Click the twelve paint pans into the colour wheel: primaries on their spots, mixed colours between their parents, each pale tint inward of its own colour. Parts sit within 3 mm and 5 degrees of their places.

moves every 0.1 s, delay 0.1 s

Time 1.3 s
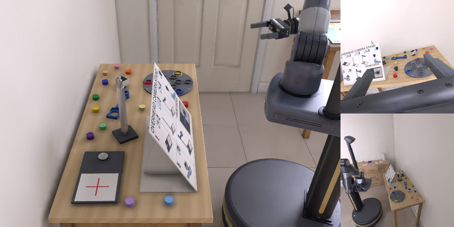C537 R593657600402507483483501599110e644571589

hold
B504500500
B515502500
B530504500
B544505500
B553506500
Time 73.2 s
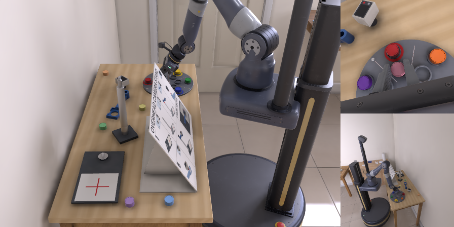C537 R483722610440580505508500600028e529591598

R501515500
R501513500
hold
R501506499
R501500499
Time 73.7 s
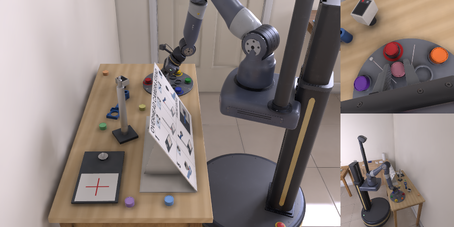C537 R483724610438578505508499600028e528594599

R501499499
hold
hold
R501498499
R501497499
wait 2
R501497499499500500512
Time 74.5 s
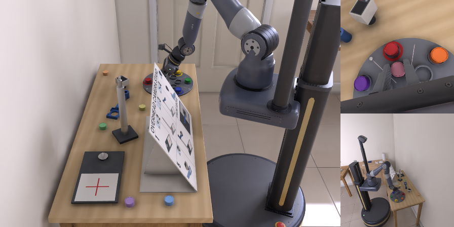C537 R483724610440580505508499600028e528593599

hold
hold
hold
R500496500
R500488500
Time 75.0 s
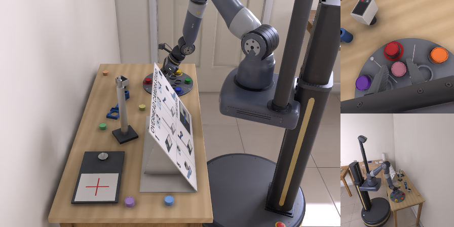C537 R483723610440580505508500600040e529592598

R497483502500499500500
R491482505500498500500
R484487509500496500500
R477494512500495500500
R472499514500495500500
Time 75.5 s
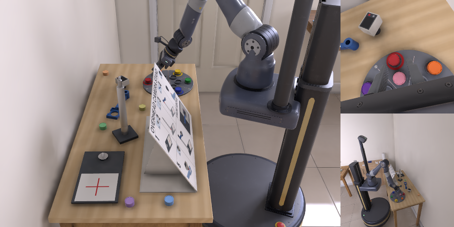C537 R477716613440580502504500600040e532587596

R466499514499495501500
R464498514499496501500
R462497514500497501500
R460496514500497502500
R459495514
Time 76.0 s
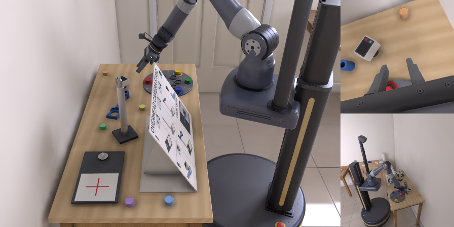C537 R457715622439579497496501600040e527594597

R458494514501499501500
R457494513502500501500
R457495512
R458497511501502501500
R459500509500502501500
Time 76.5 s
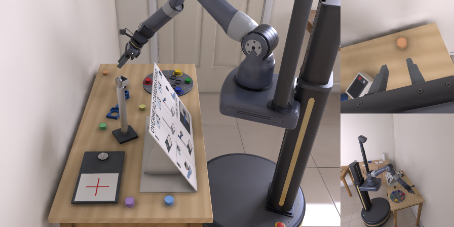C537 R436713629438579498495499600040e519604597

R462504508499503500500
R469509506499503499500
R476514505499503498500
R485512504
R494505501500501500500
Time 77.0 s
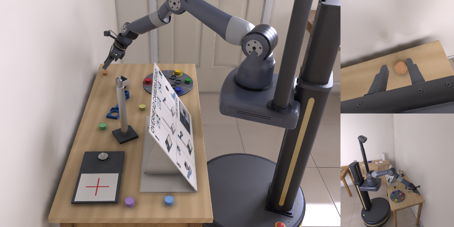C537 R416718633440580500500500600040e511621597

hold
hold
hold
R501509500500500500512
R501517501
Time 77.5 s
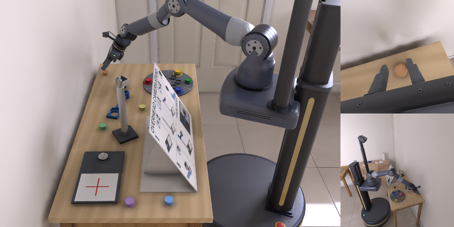C537 R415719633440580500500500600042e510623597

R500516501
R501510500
R501505499
hold
hold
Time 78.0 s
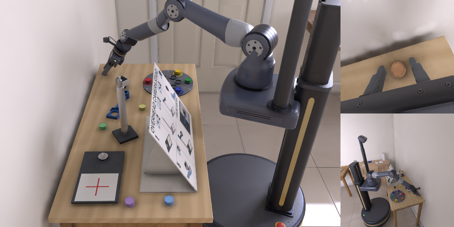C537 R415726633440580500500500600052e509629597

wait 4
R502498500
hold
R501499500
hold
R500499500500500500460
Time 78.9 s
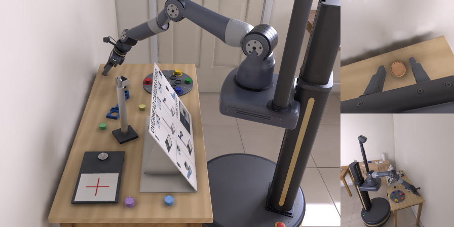C537 R415726634440580500500500600052e509628597

R501499500500500500460
R501499500500500500460
R501499500500500500462
hold
hold
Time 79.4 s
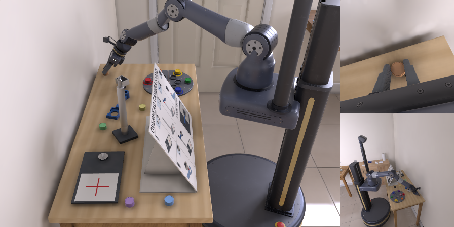C537 R415726634440580500500500600028e509629597

R501498500
R501491500
R502483499
R510475498500499501500
R519471496500497502500
R529475494500497502500
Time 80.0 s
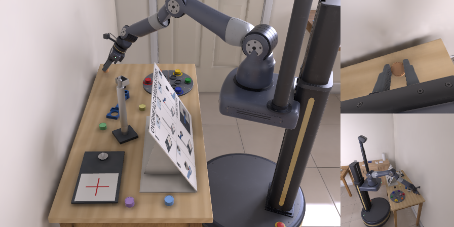C537 R417720633440580500500500600028e510622597

R536484493500497501500
R540491493500498501500
R541496493500500501500
R542501493500502500500
R542503492500503500500
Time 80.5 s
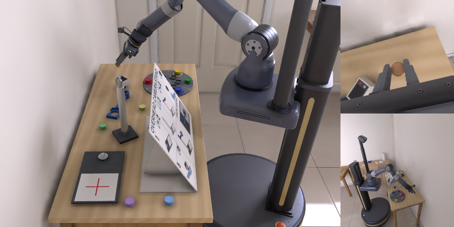C537 R436712629437578498496500600028e519603597

R541503493500504500500
R540502493500505499500
R537500494500506499500
R536499494500507499500
R536499494500507499500
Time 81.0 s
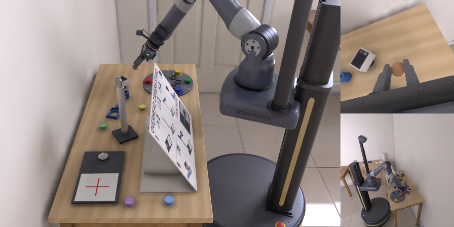C537 R457713626438578503505500600028e527593597

R536498494500507499500
R536497495500508499500
R536497495499508500500
R534498494499508500500
R533499495500509500500
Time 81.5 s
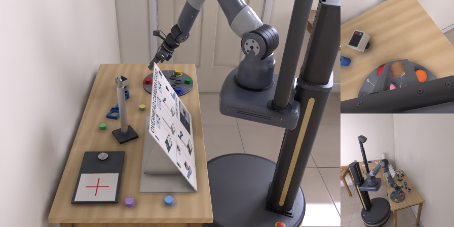C537 R477712622440579511519500598028e534585596

R530501495500509499500
R527504496500509499500
R522510497500508499500
R517513498501507499500
R510509499
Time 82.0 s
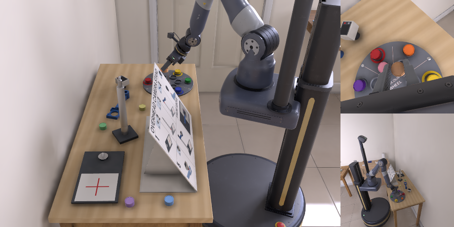C537 R493714620443580521535501594028e537583597

R503502500500502500500
R501500500
R500500500500500500500
R499500500
R493503503
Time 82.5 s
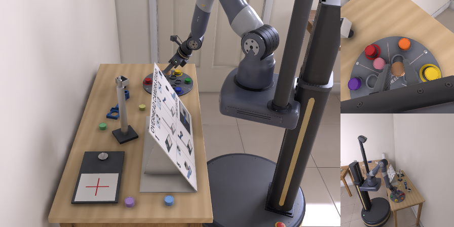C537 R495716619445580523539500592028e536585598

R486506505
R486508505
R491509503
R496510502
R499511501
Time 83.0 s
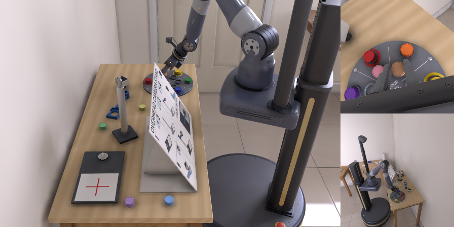C537 R490720621445580523539500592028e532589598

R500513500
R500514500
R500513500
hold
R501505499
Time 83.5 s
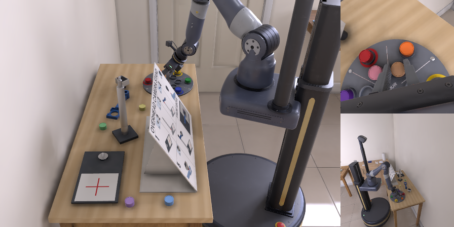C537 R489724622443579524539500592029e530593601

R501499499
R501497499
hold
hold
R501497499500500500512
